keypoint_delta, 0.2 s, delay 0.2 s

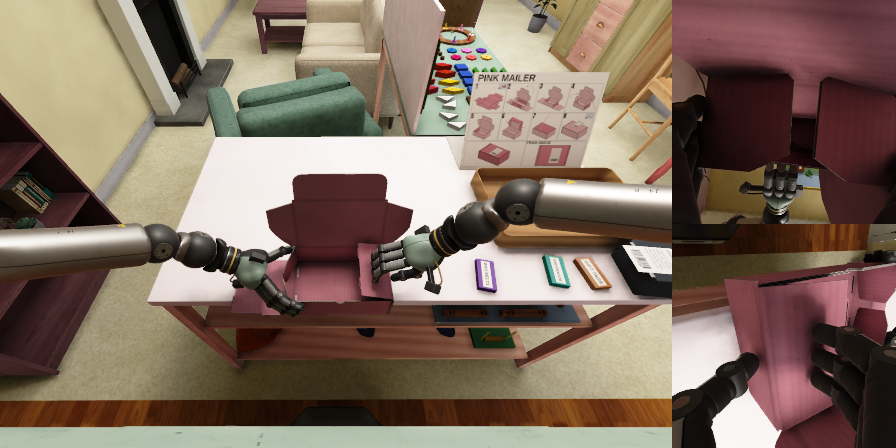R 118 600 327, -59 81 0, -81 -59 -1, 43, tips 0 -30 145, 23 31 147, 0 31 147, -23 30 146. L -95 637 325, 85 53 -4, 3 3 100, 126, tips 0 94 133, 23 -69 147, 0 -72 147, -23 -70 146. Base. Head 0 52. Camera 1484, 0 79 62, 100 0 0

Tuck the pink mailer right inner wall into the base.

R473500492560513507559550505t500508500i500498500m500499500r500498500 L500501500499501500498503500t500478512i500537504m500503501r500510503 B500500500 E500500
